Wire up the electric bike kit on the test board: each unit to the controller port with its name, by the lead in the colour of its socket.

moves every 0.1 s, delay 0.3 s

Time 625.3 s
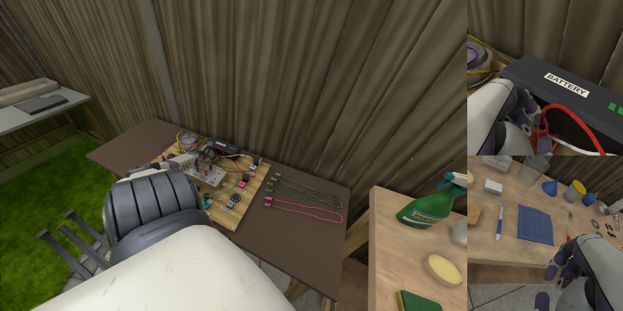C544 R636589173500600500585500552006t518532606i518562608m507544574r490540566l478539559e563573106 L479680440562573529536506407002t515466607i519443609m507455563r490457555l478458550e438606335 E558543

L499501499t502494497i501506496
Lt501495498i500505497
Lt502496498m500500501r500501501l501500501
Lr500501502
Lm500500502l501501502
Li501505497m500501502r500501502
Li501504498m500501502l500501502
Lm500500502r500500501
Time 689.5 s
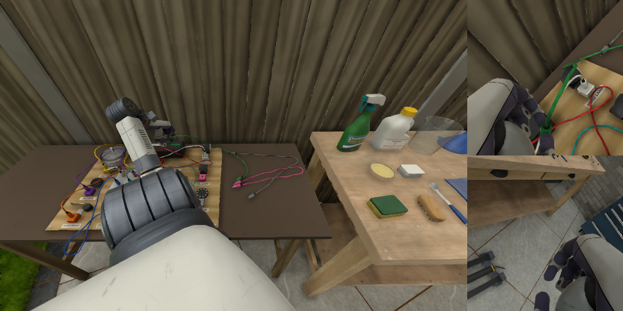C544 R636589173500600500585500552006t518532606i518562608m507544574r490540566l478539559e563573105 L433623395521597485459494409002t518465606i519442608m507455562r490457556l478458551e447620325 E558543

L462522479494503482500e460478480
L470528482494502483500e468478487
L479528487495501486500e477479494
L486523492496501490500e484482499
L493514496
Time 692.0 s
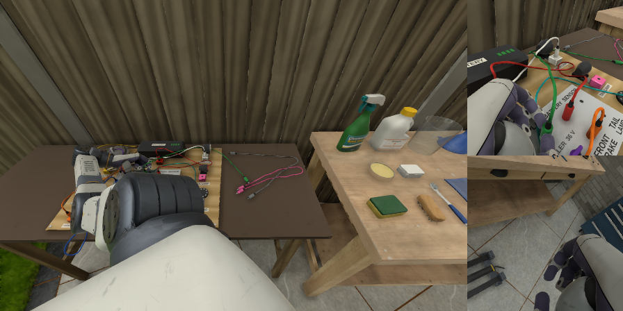C544 R636589173500600500585500552006t518532606i518562608m507544574r490540566l478539559e563573106 L411645375563570466448506415001t518465607i518442609m507455562r490456555l478458550e415605309 E558543

L500504500499500501500i507529475
L500504501499499501500
L500505500499497501500
L500505500499495500500
L500506500499494500500
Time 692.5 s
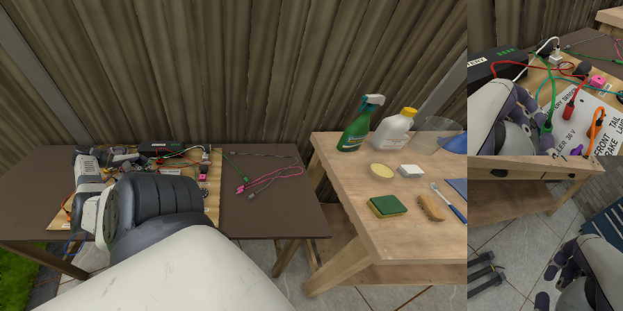C544 R636589173500600500585500552006t518532606i518562608m507544574r490540566l478539559e563573106 L411645375562570466448505415001t519464607i518441609m507455562r490456555l478458550e415605310 E558543

L500506500499493499500
L500506499499492500500
L500506499500491500500
L500506499500492500500
hold
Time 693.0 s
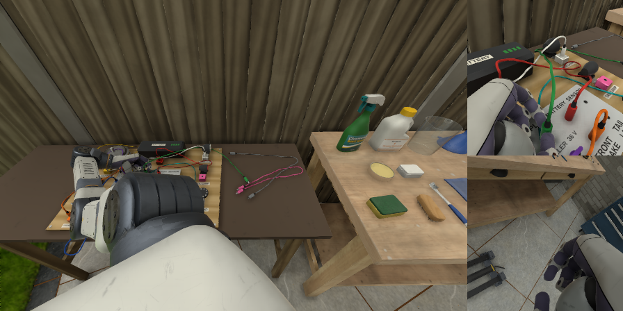C544 R636589173500600500585500552006t518532606i518562608m507544574r490540566l478539559e563573106 L411646375564571470454504411001t519464607i518441609m507455562r490456555l478458550e415607307 E558543

hold
hold
L500504500
L500502500
hold
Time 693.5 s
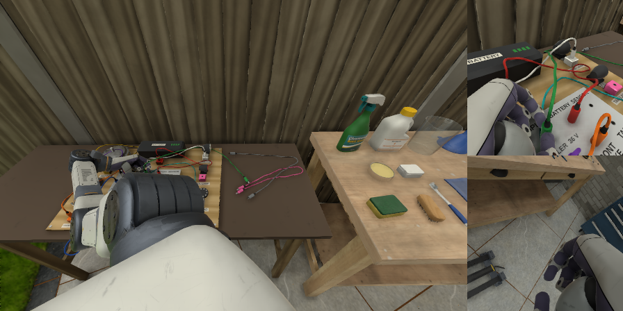C544 R636589173500600500585500552006t518532606i518562608m507544574r490540566l478539559e563573106 L411646375566571476462504408001t519464607i518441609m507455562r490456555l478458550e416610302 E558543

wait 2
L500501500500500500500t503472477i507529476
L500501500500501501500t502475481i506526480
L501501500502503504500t502479485i505522484m500499499l500499500
L501501500503505506500t501483489i504519488m500499498r500499499l500499499
L501501500504507509500t500487492i503514491
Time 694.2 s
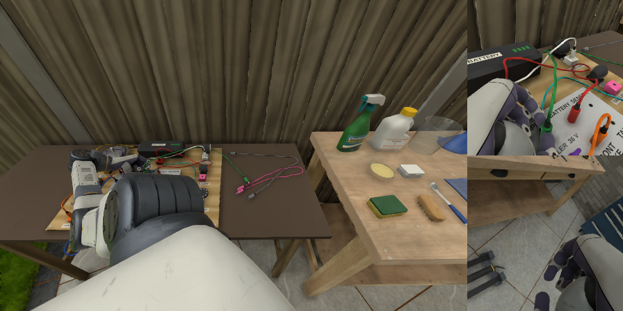C544 R636589173500600500585500552006t518532606i518562608m507544574r490540566l478539559e563573106 L411646375566571475462503408001t519464607i518441609m507455562r490456555l478458550e416610302 E558543

L501501500505509511500t500489493i503512493m499500500r500500499
L501501500505509512500t499490494i502511494m500500501r500501500l501500501
L500501500505508512500t499491495
L500501500506507511500t500492496i500509495r500500501l500501501
L500501500506507509500m500501501
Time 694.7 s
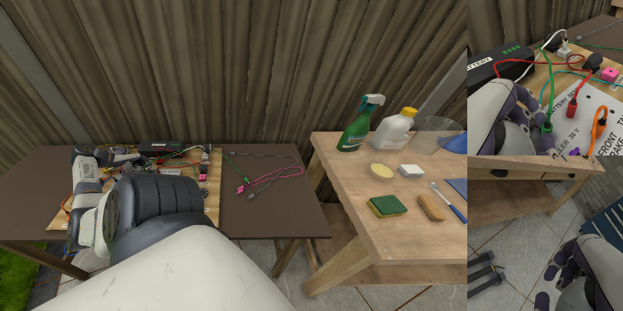C544 R636589173500600500585500552006t518532606i518562608m507544574r490540566l478539559e563573106 L411646375553580473451503413001t519464607i521442609m506454561r490456554l478457549e415609301 E558543

hold
L500501500501502502500t500493497i501508496l501500500
Li500508496
hold
hold
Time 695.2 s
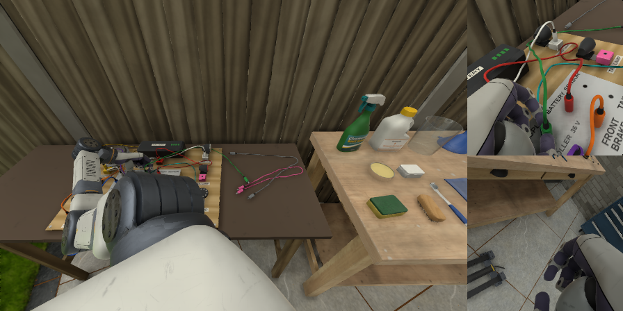C544 R636589173500600500585500552006t518532606i518562608m507544574r490540566l478539559e563573106 L410646375539589475442502418001t518465607i520442609m507455562r490456556l478458551e415609299 E558543

Lt501486493i503514492m500500502r500501502l500501502
Lt503477485i505522484m500500503
L499503500t504470477i507528476m500500501
L499504500t504470476r500500499l501499500
L500505500500498500500m500500499l501499499
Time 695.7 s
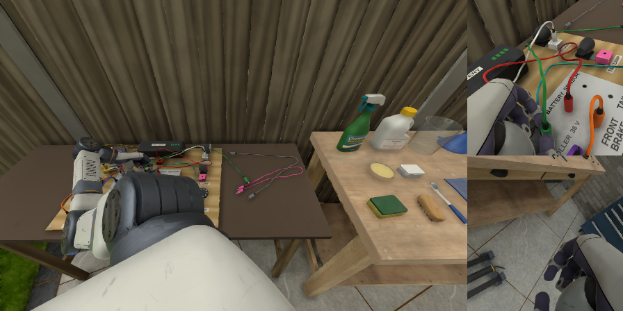C544 R636589173500600500585500552006t518532606i518562608m507544574r490540566l478539559e563573106 L411646375538589475442502419001t518465607i518442609m507455564r490457557l478459552e414609299 E558543

L500507500500496500500m500500499
L500508500500494500500t504471477l500500499
L499509499500493500500
L499509499499491500500
L500509500499491500500
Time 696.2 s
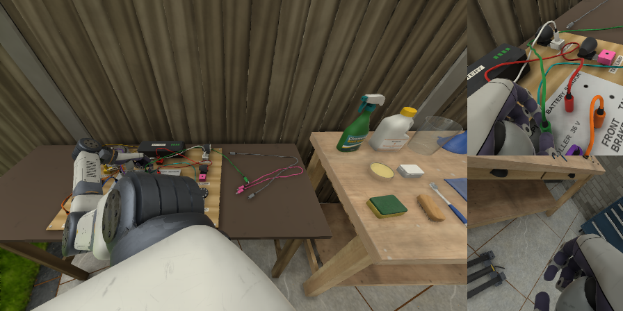C544 R636589173500600500585500552006t518532606i518562608m507544574r490540566l478539559e563573106 L410646376539589476444502417000t518463606i518441609m507455563r490457556l479458551e415609299 E558543

hold
hold
L500508500499499500500
hold
hold
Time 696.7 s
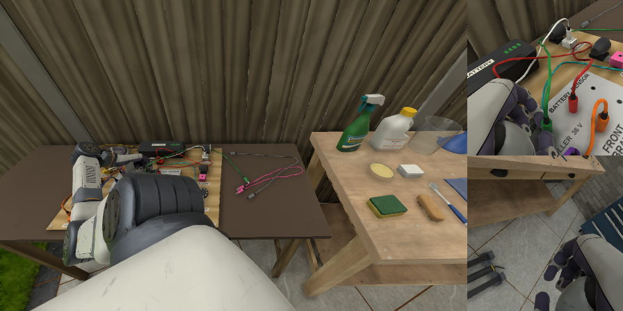C544 R636589173500600500585500552006t518532606i518562608m507544574r490540566l478539559e563573106 L410647376541589481454502411000t519462605i518440609m507455563r490457556l478458551e416612295 E558543

L500508500500500497500
L499508500501500494500
L498508499502500492500
L498507499502500492500
Lt503474481i508532475m500500499
L500506500500499497500
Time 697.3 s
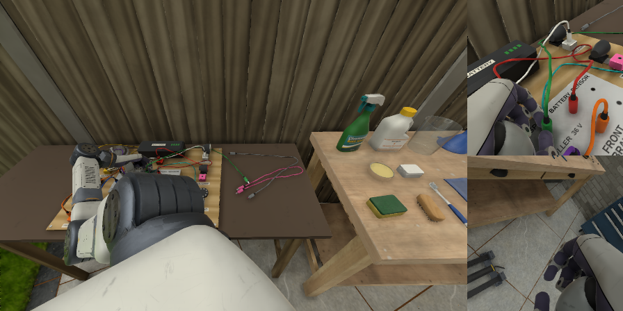C544 R636589173500600500585500552006t518532606i518562608m507544574r490540566l478539559e563573106 L410647376545588482454505411000t519462605i518440609m507455563r490457556l478458551e416612296 E558543

Lt502491500i506522481r499499499
Lt502492504i505520483
Lt502492503i505520482
Lt502491501i505521479
Li506522478
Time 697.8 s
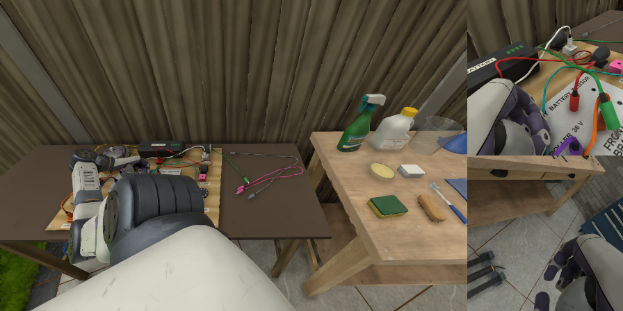C544 R636589173500600500585500552006t518532606i518562608m507544574r490540566l478539559e563573105 L410649375551584483455510411000t520443591i520454604m507455562r490457556l478458551e417613296 E558543

hold
hold
R500500500
hold
hold
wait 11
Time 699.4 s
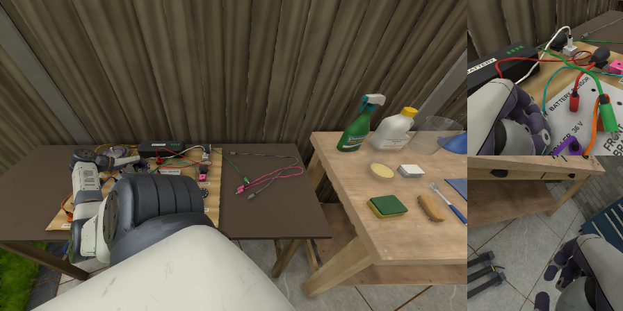C544 R636589173500600500585500552006t518532606i518562608m507544574r490540566l478539559e563573106 L410649375551584483455510411000t520443592i520453606m507455562r489456556l478458551e417613296 E558543

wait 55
L497492501t502494503i505519481m500500501r500501501l500500501
L494483502t500507509i502506492m500500502r501502503l501502502
L493475502500499501500t498521513i499489500m500501507r500501505l501501504
L494473501499497502500t498524512i498483501m500501510r500501505l501501505
L497469500497493505500l500501504
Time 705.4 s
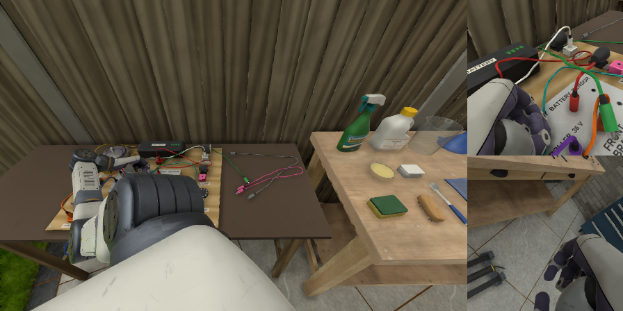C544 R636589173500600500585500552006t518532606i518562608m507544574r490540566l478539559e563573106 L410648375552584483455510411000t520443592i520453606m507455562r490457556l478458551e417612296 E558543

L501467499496489508500t499516509m500500505r500500502l500500502
L504469497495486510500t499507503r500500502l500500502
L506475495494485511500r500500502
L506484494494485511500t500501500r500500502
L506491493495485511500l501500501
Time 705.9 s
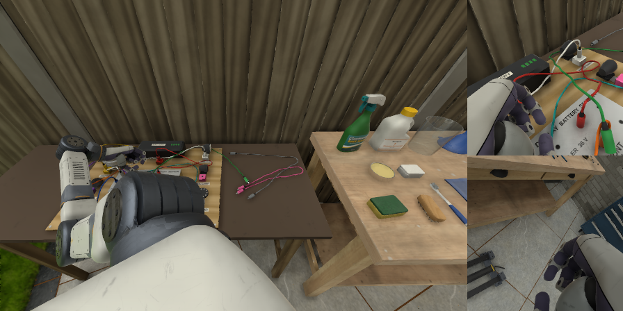C544 R636589173500600500585500552006t518532606i518562608m507544574r490540566l478539559e563573105 L408634375547587485463504407006t518467605i518436608m507457573r490459562l478460557e414609293 E558543

L505496492495485511500r500501501
L505499491494484512500r500501501
L505500491493484512500l500501501
L505500492494485511500
L505500492494485511500r500500501
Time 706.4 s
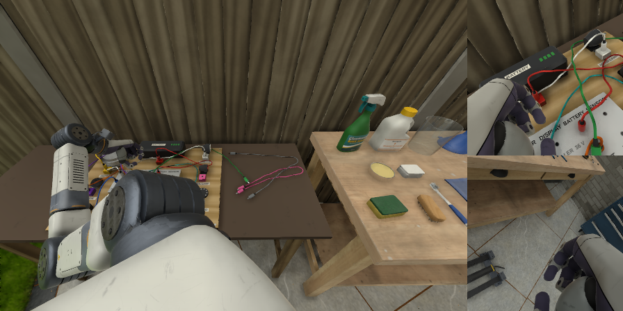C544 R636589173500600500585500552006t518532606i518562608m507544574r490540566l478539559e563573106 L410627373533593488488491401009t517470606i518436608m507457574r490459565l479460559e413610283 E558543

L505500492494485511500
L505501492494485512500
L505502492494484512500
L505504491494484512500
L504505491494485511500
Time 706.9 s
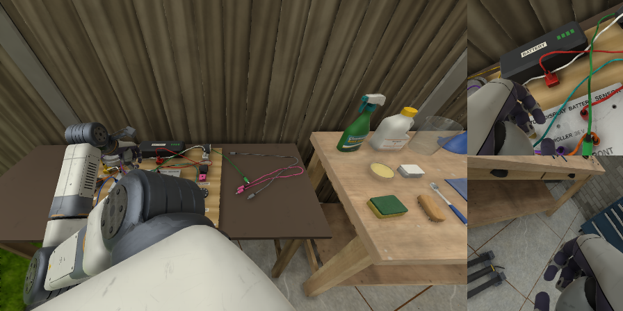C544 R636589173500600500585500552006t518532606i518562608m507544574r490540566l478539559e563573106 L412627368518597485517481403009t517470606i518436608m507457574r490460566l478461560e412609278 E558543

L504506491494485511500
L504506492494485511500
L505506492494485512500
L505506492494485512500
L504506492494485512500
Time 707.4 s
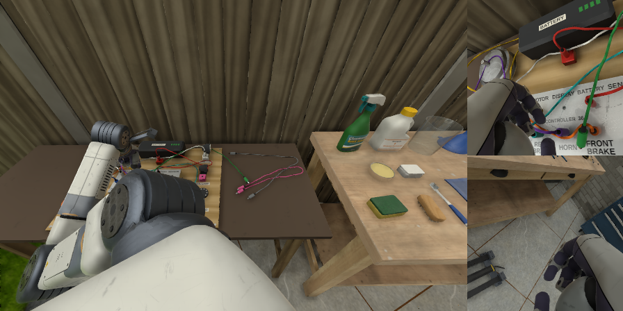C544 R636589173500600500585500552006t518532606i518562608m507544574r490540566l478539559e563573106 L413628364504597478546479414009t517470606i518436608m507457574r490459566l479461560e411608278 E558543

L504506492495486511500
L503505494496488509500
L502504495497491506500
L501502498498495503500
hold
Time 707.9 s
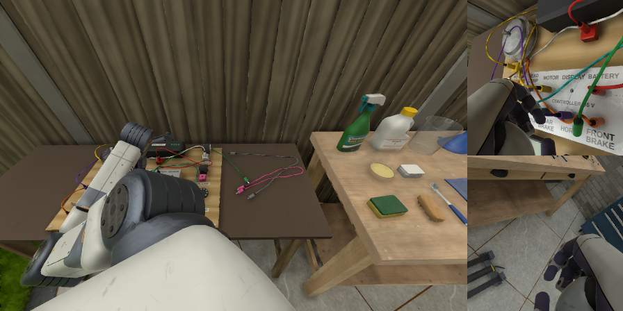C544 R636589173500600500585500552006t518532606i518562608m507544574r490540566l478539559e563573106 L415631359491595469570484431009t517470606i518436608m507457574r490459566l479461560e411607283 E558543

hold
L504505503501497503500e500499505
L508509507503494506500e496494510
L511512510504491507500e491486516
L510512511505491507500e488480519
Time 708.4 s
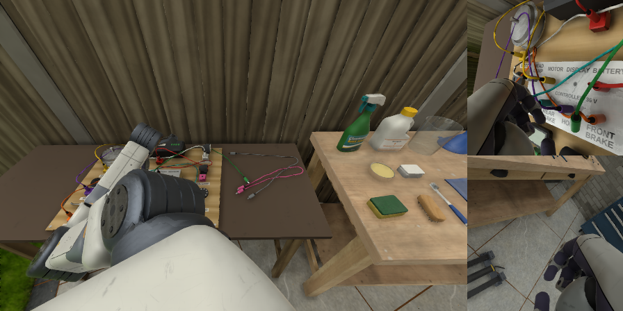C544 R636589173500600500585500552006t518532606i518562608m507544574r490540566l478539559e563573106 L415632358489593465577486437009t517470606i518436608m507457574r490459566l479461560e411608285 E558543

L507513507504493505500e492486513
L503513502502497503500
L500512498501499501500
L499510497
L499507497
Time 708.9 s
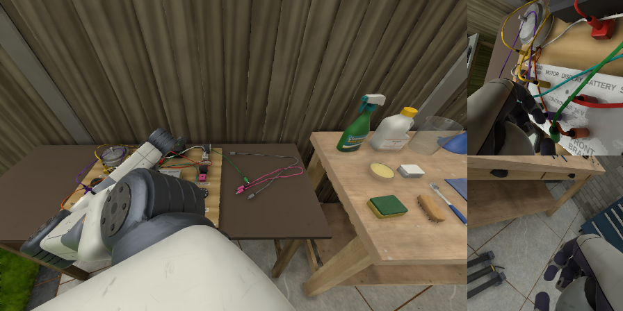C544 R636589173500600500585500552006t518532606i518562608m507544574r490540566l478539559e563573105 L419638362483594469585498447009t517470606i518436608m507457574r490459566l479461560e408602292 E558543

hold
hold
hold
L502497501
L503495501
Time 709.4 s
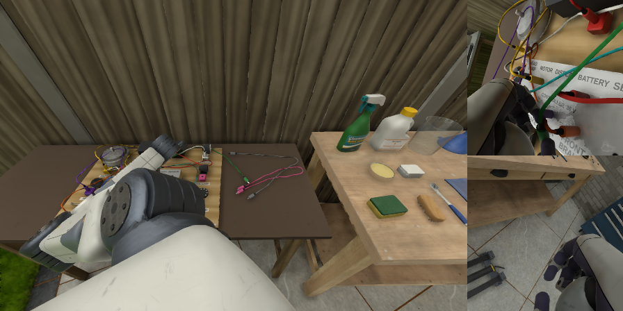C544 R636589173500600500585500552006t518532606i518562608m507544574r490540566l478539559e563573106 L419642361482594470585499448009t517470606i518436608m507457574r490459566l479461560e408603290 E558543

L503496502
hold
hold
hold
hold
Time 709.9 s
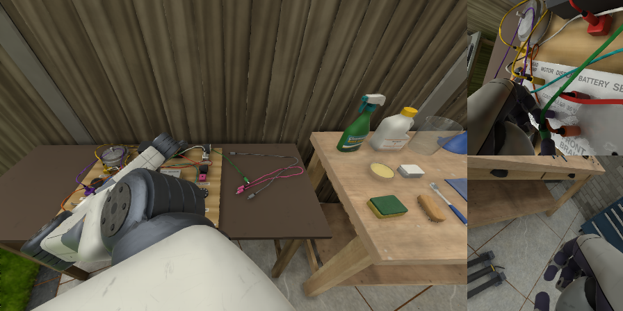C544 R636589173500600500585500552006t518532606i518562608m507544574r490540566l478539559e563573106 L420641361482594470585499448009t517470606i518436608m507457574r490459566l479461560e408603291 E558543

L500499500t500495500i500505500
hold
L500499500i500505500
L500499500i501505500
L500498500t500504500i500503500
L500497500t501492495i502510494m500500498r500500498l500499499
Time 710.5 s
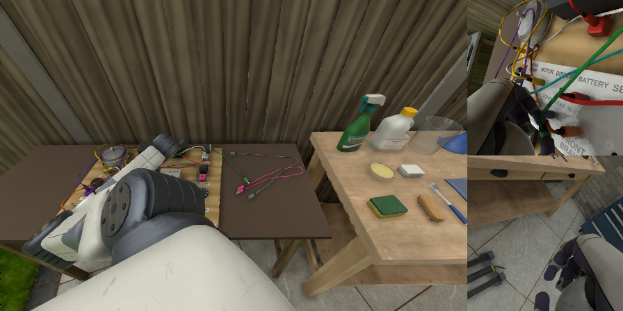C544 R636589173500600500585500552006t518532606i518562608m507544574r490540566l478539559e563573106 L420640362482594470585499448004t517467607i518439608m507457574r490459566l479461560e408603291 E558543

L500494500t503480488i504518487m500500497r500500497l501500497e495492503
L500490500t504473483i506523482m500500497r500500497l501500497e491486505
L500488500t504473481i506524481m500500497r500500497l501499497e488480507
L500488500i506525480m500500497r500500497l501499497e489479507
L500492500t504472479m500500497r500500497e493485505
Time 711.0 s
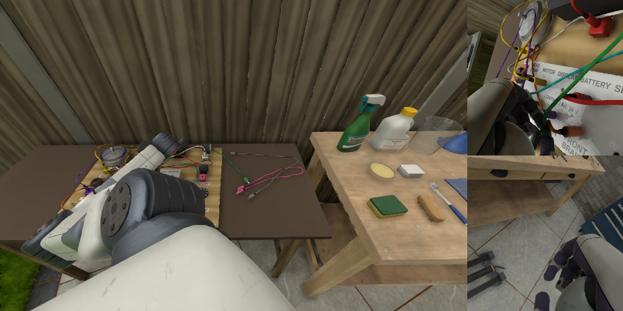C544 R636589173500600500585500552006t518532606i518562608m507544574r490540566l478539559e563573106 L420639362482594470585499448002t518466606i518443608m507457572r490459564l479461559e407602291 E558543

Li507526478m500500497r500500497l500500498
Lt504472478i507527477m500500497r500499497l500500498
Lm500500497l500500498
Lm500500497r500499498l500499498
L500499501501502499500t503475481i506525480r500499498
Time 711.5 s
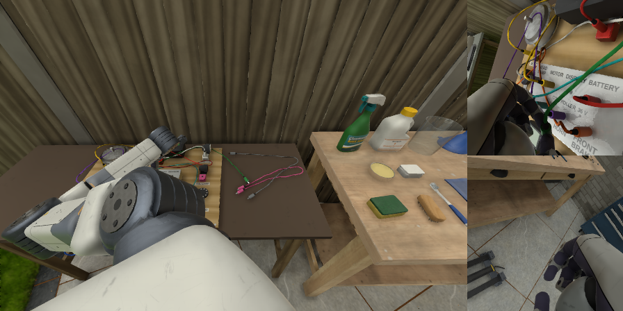C544 R636589173500600500585500552006t518532606i518562608m507544574r490540566l478539559e563573106 L420635362482594470585499448000t518465607i518442608m507456568r490460560l479460554e403594294 E558543

L499497501502505496500t503477484i506523483m500499498
L498496502502509493500t502479485i505521484r499499499l500499499
L497494502502513491500t502480486i505520485r499499499
L497492503503516490500t502481487i504519486e501506476
L497491503503517489500t502482488i504519487e506514474
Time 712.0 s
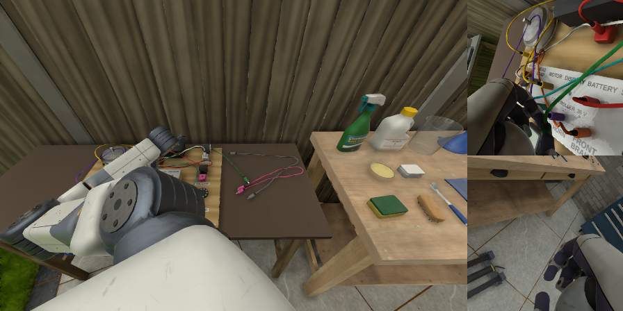C544 R636589173500600500585500552006t518532606i518562608m507544574r490540566l478539559e563573105 L420634362483594472584498445001t518465607i518442609m507456563r490458557l479459552e403594292 E558543

L497492503503517489500i504518487e510519477
L497492504503517489500t502483489i504518488e511519481
L497494504503516489500e513520484
L496496504503516489500e511516487
L496499504503517489500i504517488e510512489
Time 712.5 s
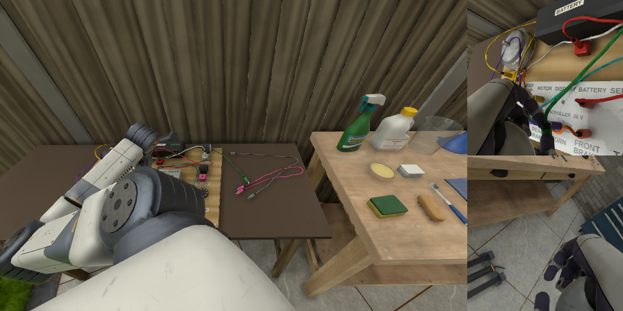C544 R636589173500600500585500552006t518532606i518562608m507544574r490540566l478539559e563573106 L419631364493597478566488426001t518465607i519442609m507455563r490457556l478458551e404598282 E558543

L496500504503517489500t502483489e511514493
L497501504503517489500e511513497
L497502505503516489500
L496502505503516490500
L495501505503516490500
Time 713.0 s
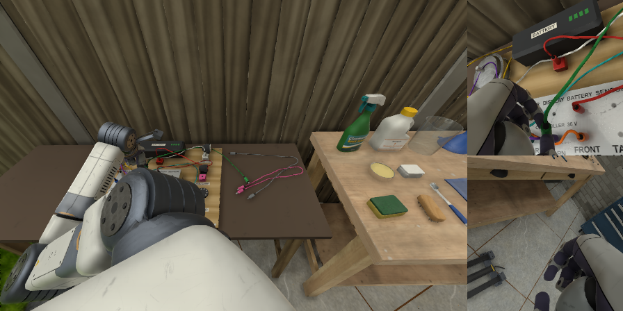C544 R636589173500600500585500552006t518532606i518562608m507544574r490540566l478539559e563573106 L418629366506598482539481410001t518465607i518442609m507455563r490457556l478458551e409606276 E558543

L496501505503517489500
L496501505503517489500
L496502505503517489500
L496502505503516489500
L497502505503516489500
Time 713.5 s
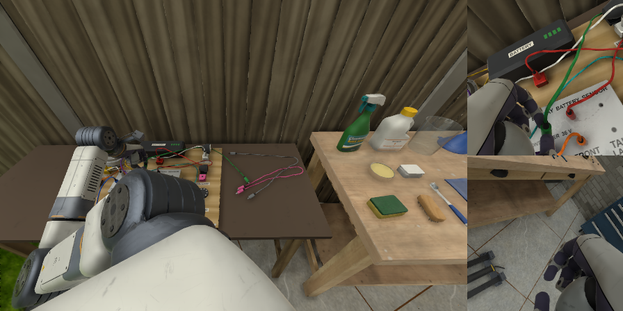C544 R636589173500600500585500552006t518532606i518562608m507544574r490540566l478539559e563573106 L416630368519597483508481402001t518465607i518442609m507455563r490457556l478458551e411607276 E558543

L497502505503516489500
L497503505503516490500
L497504505503517490500
L496506505502517490500
L496506504502516489500
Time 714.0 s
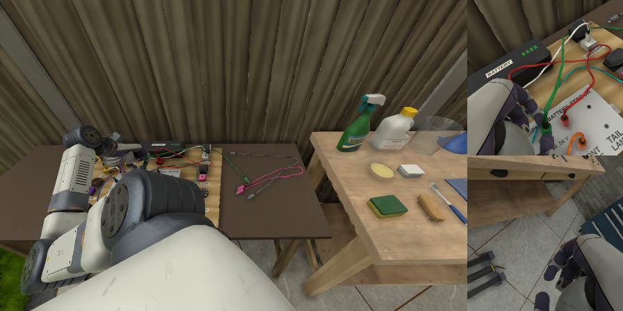C544 R636589173500600500585500552006t518532606i518562608m507544574r490540566l478539559e563573106 L415631371532592480477487403001t518465607i518442609m507455563r490457556l478458551e410607282 E558543

L497506504502514491500
L498505503502511493500e498493516
L499503502501507496500e497493510
L499501500500503498500
L500500500
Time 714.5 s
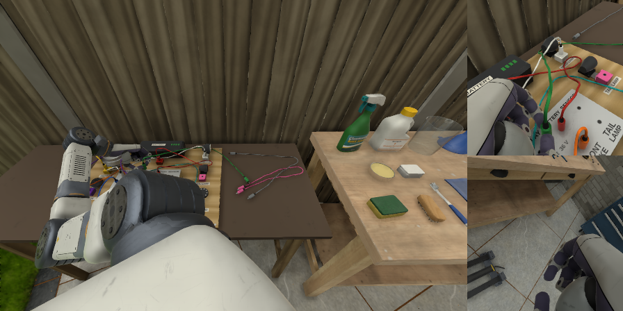C544 R636589173500600500585500552006t518532606i518562608m507544574r490540566l478539559e563573105 L414633373542587474451497413001t518465607i518442609m507455563r490457556l478458551e410605292 E558543

L500500500500500500500t502484490
hold
L500502500500500499500
L499510500501502496500
L499519501501503494500
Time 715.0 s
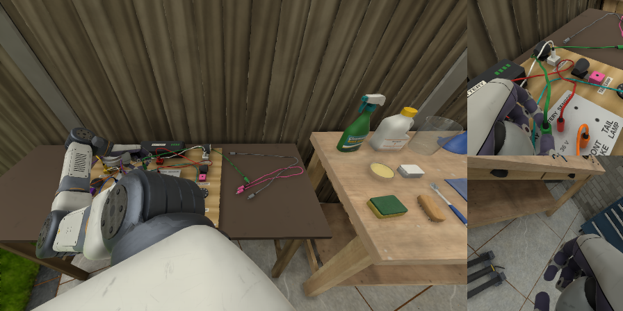C544 R636589173500600500585500552006t518532606i518562608m507544574r490540566l478539559e563573106 L414634373543585471445500416001t518465607i518442609m507455563r490457556l478458551e409603295 E558543

L499523502501503494500
L498522502500502496500
L496516503t502482489
L494510503
L494506504
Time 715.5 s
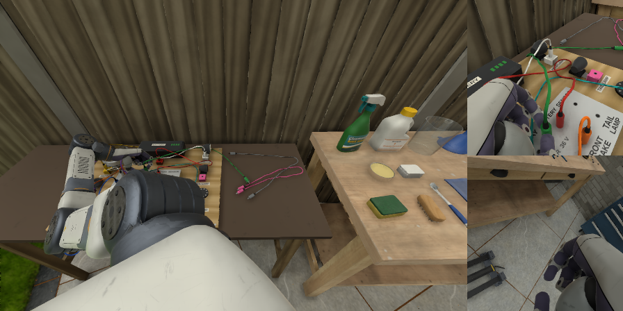C544 R636589173500600500585500552006t518532606i518562608m507544574r490540566l478539559e563573106 L413640374548583471443504418001t518465607i518442609m507455563r490457556l478458551e411604298 E558543

L495506503
L497507502
L499507500
hold
hold
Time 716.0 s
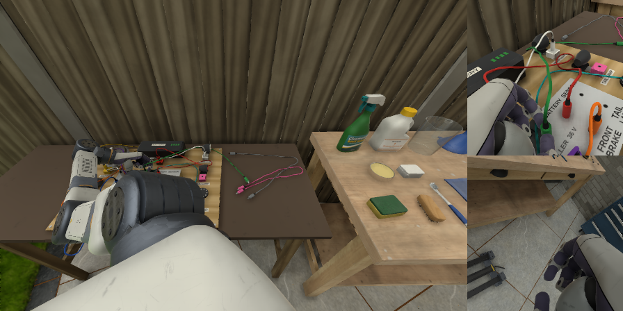C544 R636589173500600500585500552006t518532606i518562608m507544574r490540566l478539559e563573106 L411645375549582470442505419001t518465607i518442609m507455563r490457556l478458551e412604302 E558543

hold
L499504500500499499500t502480488i505519487
L499504500500498499500t502479486i505521486
L500505499500496499500
L500505499501493500500t502478486
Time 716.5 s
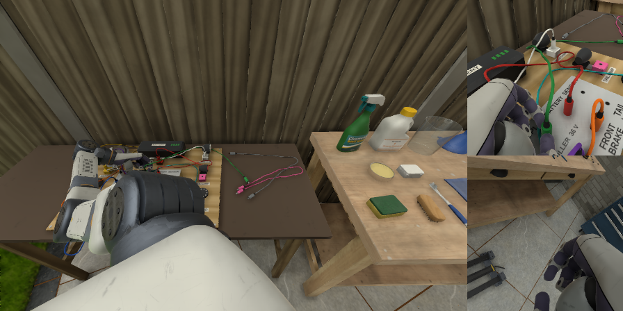C544 R636589173500600500585500552006t518532606i518562608m507544574r490540566l478539559e563573106 L411646375549582470442505419001t518465607i518442608m507455563r490457556l478458551e412604303 E558543

L500505498501491500500i505521485
L500505498500491499500
L500505499500494499500
hold
L500505499
